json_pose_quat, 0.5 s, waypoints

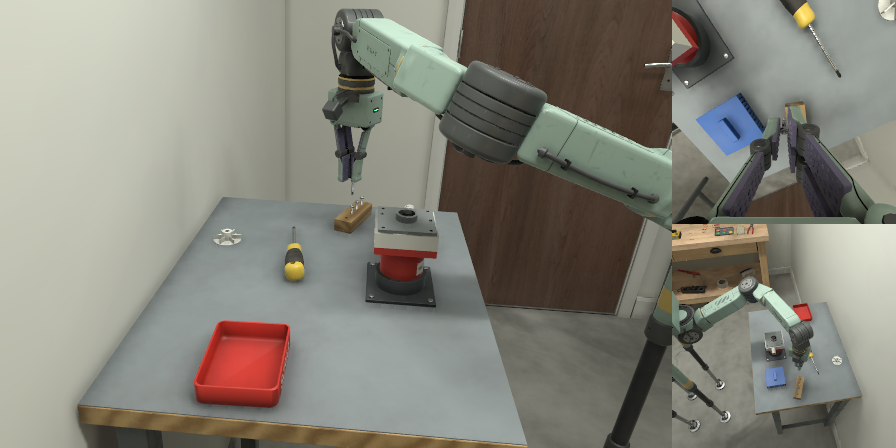R 674 -319 134, 0 1 -100, 77 -64 -1, 8. Base. Camera 804 616 473, -10 -90 -43, -99 9 4
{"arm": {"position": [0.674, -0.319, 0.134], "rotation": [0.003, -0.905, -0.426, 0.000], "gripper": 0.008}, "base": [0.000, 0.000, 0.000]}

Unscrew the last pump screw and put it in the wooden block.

{"arm": {"position": [0.680, -0.346, 0.081], "rotation": [-0.001, -0.915, -0.403, -0.002], "gripper": 0.006}}
